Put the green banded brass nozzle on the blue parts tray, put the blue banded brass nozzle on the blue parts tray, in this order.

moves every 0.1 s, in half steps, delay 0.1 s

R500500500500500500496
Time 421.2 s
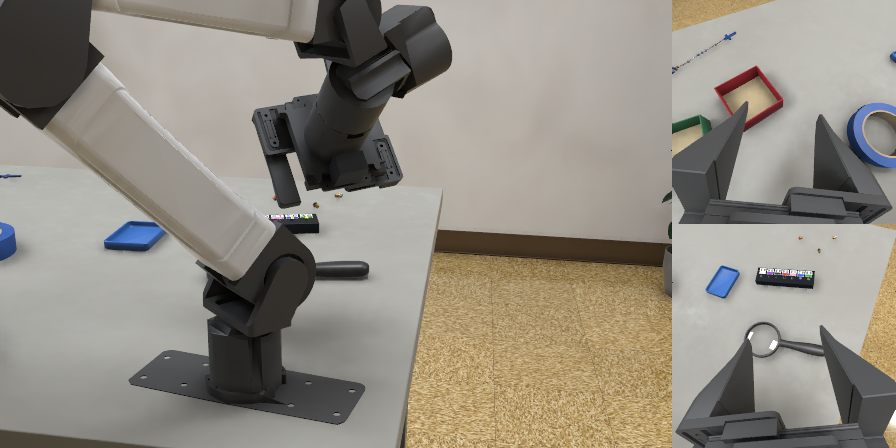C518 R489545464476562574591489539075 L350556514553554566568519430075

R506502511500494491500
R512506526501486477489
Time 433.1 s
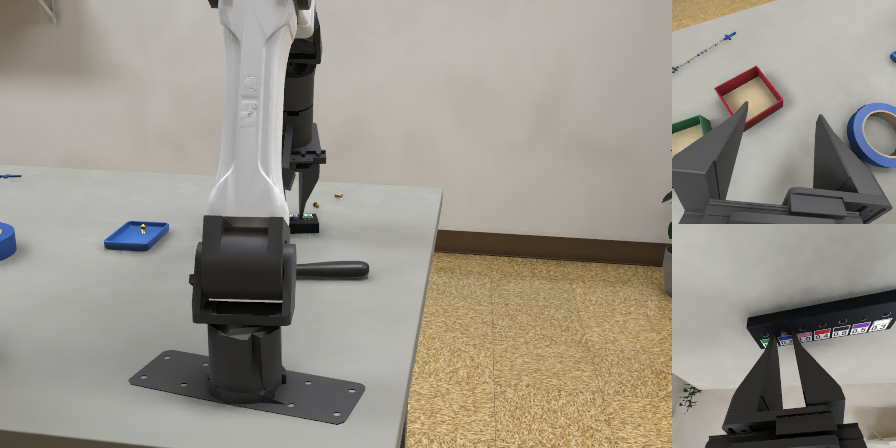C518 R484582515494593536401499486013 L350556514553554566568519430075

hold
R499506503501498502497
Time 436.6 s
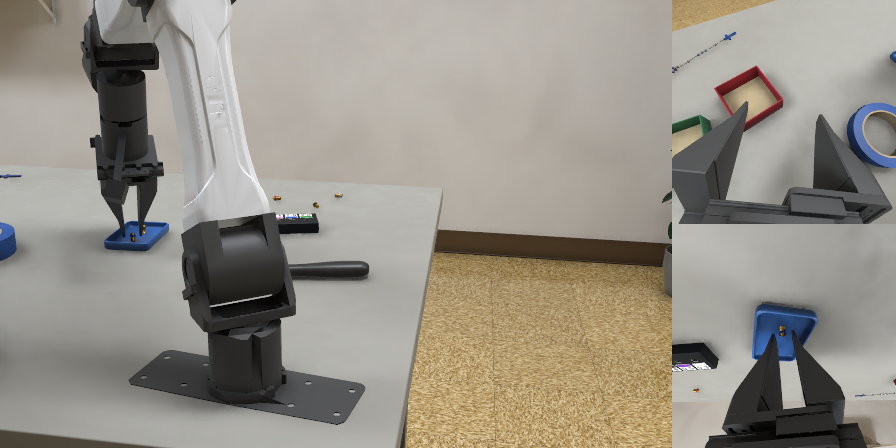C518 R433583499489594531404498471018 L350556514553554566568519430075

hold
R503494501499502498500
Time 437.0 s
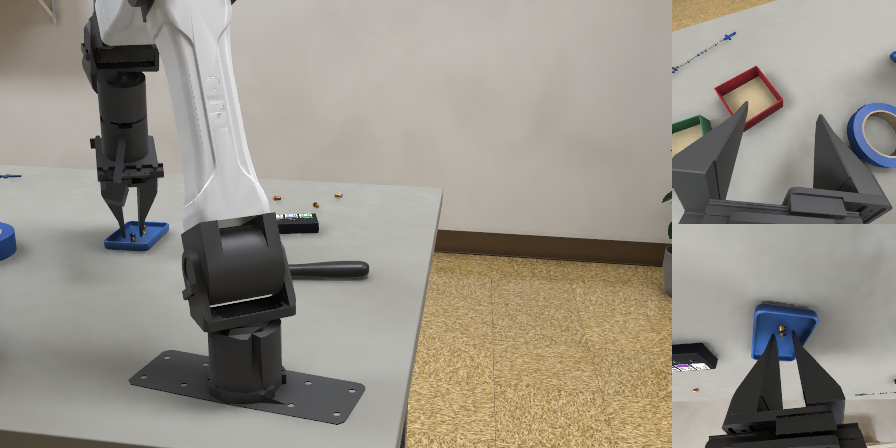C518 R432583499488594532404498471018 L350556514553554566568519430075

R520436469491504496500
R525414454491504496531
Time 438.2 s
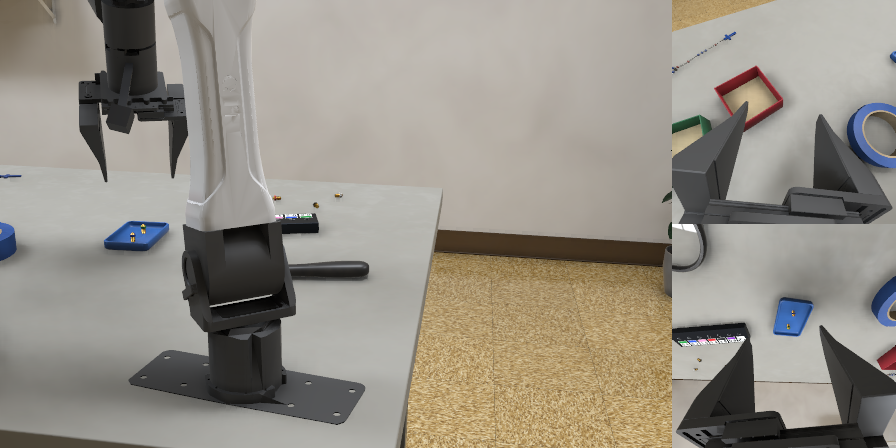C518 R440561485489595529404498473075 L350556514553554566568519430075

hold
hold
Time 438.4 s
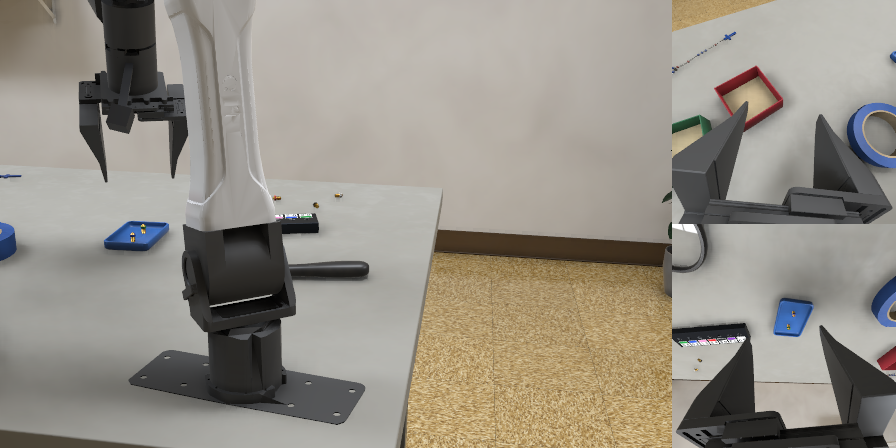C518 R440561485489595529404498473075 L350556514553554566568519430075

hold
hold
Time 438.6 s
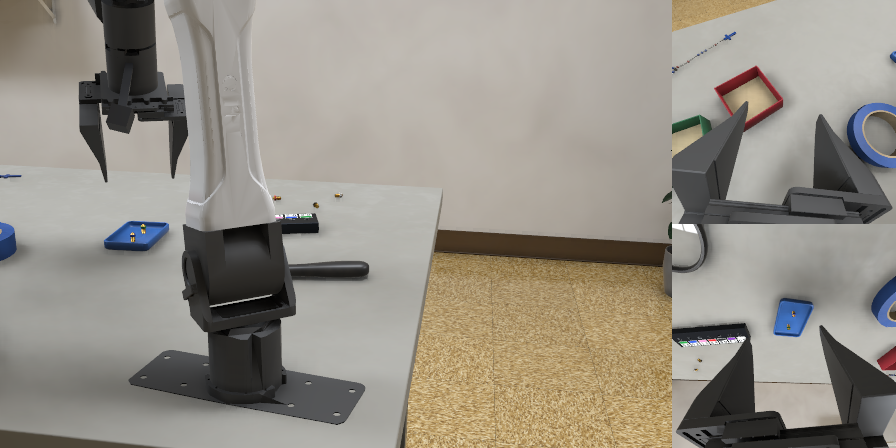C518 R440561485489595529404498473075 L350556514553554566568519430075

hold
hold
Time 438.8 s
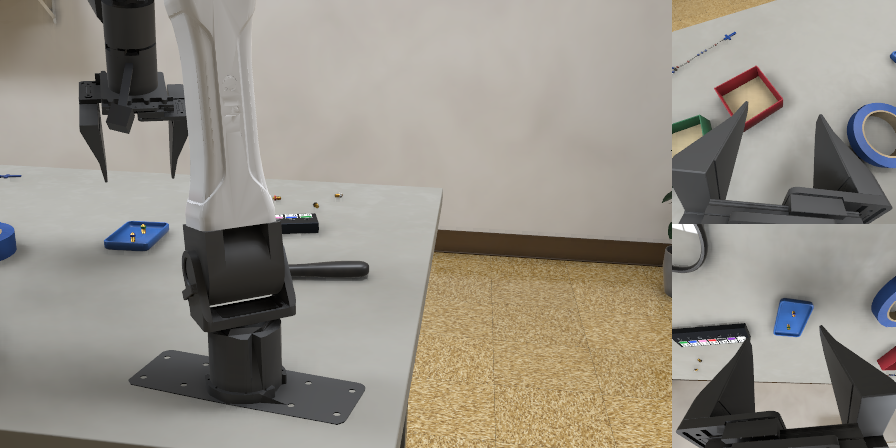C518 R440561485489595529404498473075 L350556514553554566568519430075

hold
hold
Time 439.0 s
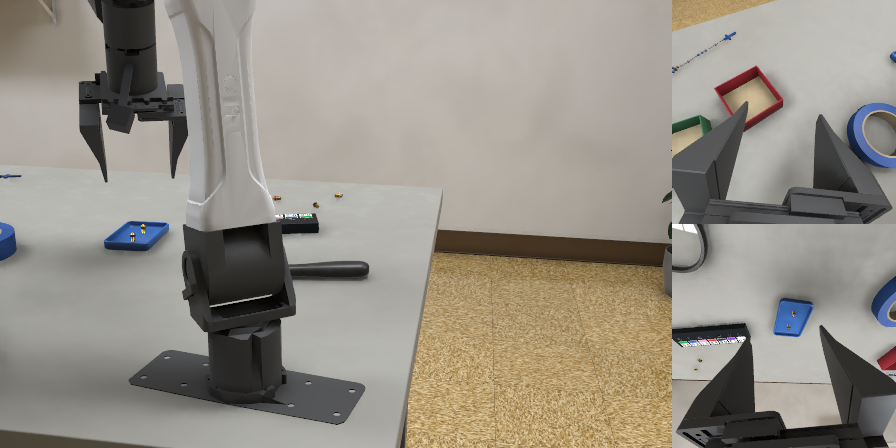C518 R440561485489595529404498473075 L350556514553554566568519430075

done
